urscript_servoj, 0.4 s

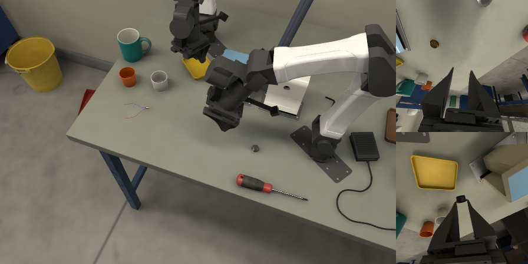R joints 42 -17 121 65 87 29, 194 -142 112, 11 16 -98, -24 96 13, 24. L joints 44 -10 121 44 90 -1, 271 100 95, 31 -29 -90, 71 71 2, 36. Camera 617 497 890, -28 -45 -85, -83 56 -2
servoj([0.7280, -0.2960, 2.1064, 1.1356, 1.5257, 0.5016]) # right
rq_move(175) # right
servoj([0.7672, -0.1696, 2.1039, 0.7648, 1.5786, -0.0228]) # left
rq_move(133) # left

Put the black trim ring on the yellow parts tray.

servoj([0.7871, -0.5464, 2.3944, 1.0702, 1.7282, 0.6602]) # right
rq_move(182) # right
servoj([0.9651, 0.0475, 2.0296, 0.7478, 1.6064, -0.0249]) # left
